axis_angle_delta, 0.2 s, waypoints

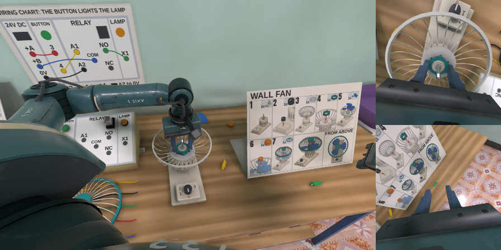R 519 -170 218, 61 -1 -79, -1 -100 0, 36. L 410 284 106, 1 1 -100, -74 67 0, 45. Base. Head 34 41. Camera 99 48 545, 62 43 -66, 57 -82 0

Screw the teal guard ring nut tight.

right position: 0.0 0.0 0.0
left position: 0.0 0.0 -0.3; rotation: 0.20 0.36 -0.91 2.7; gripper: 3.5
base: 0.0 0.0 0.0
